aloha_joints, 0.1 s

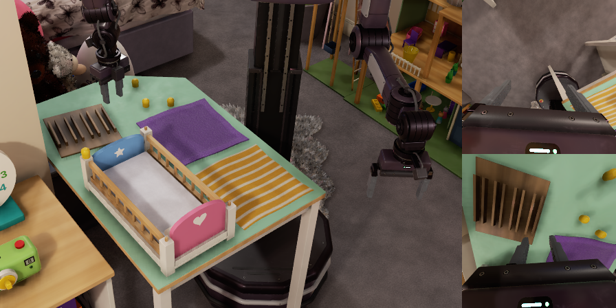R joints 11 95 -110 105 10 -10 37, 18 -486 857, 0 0 -100, -76 65 0, 40. L joints 0 0 6 94 2 -94 -8, 450 264 909, 0 -1 -100, 0 -100 1, 110. Torso joints 914. Base. Camera 1531 -169 1964, -75 2 -66, 0 100 4
[0.001, -0.008, 0.112, 1.637, 0.030, -1.638, -0.144, 1.00, 0.184, 1.660, -1.924, 1.826, 0.175, -0.167, 0.652, 0.36, 0.914, 0.000, 0.000, 0.000]

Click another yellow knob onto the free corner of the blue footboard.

[0.001, -0.008, 0.112, 1.636, 0.030, -1.637, -0.144, 1.00, 0.089, 1.568, -2.014, 1.756, 0.362, -0.177, 0.612, 0.36, 0.914, 0.000, 0.000, 0.000]
